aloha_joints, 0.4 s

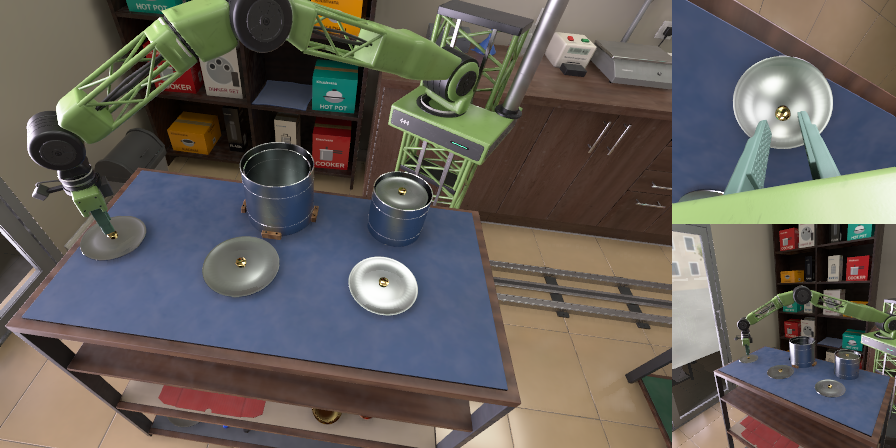R joints 21 66 53 0 61 -3, 1065 -375 952, 0 0 -100, -30 -95 0, 35. Torso joints 755. Base. Camera 1205 392 1610, -57 -39 -72, -62 78 6
[0.358, 1.147, 0.932, 0.002, 1.064, -0.049, 0.34, 0.755, 0.000, 0.000, 0.000]

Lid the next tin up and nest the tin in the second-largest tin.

[0.357, 1.159, 0.934, 0.002, 1.048, -0.048, 0.34, 0.755, 0.000, 0.000, 0.000]
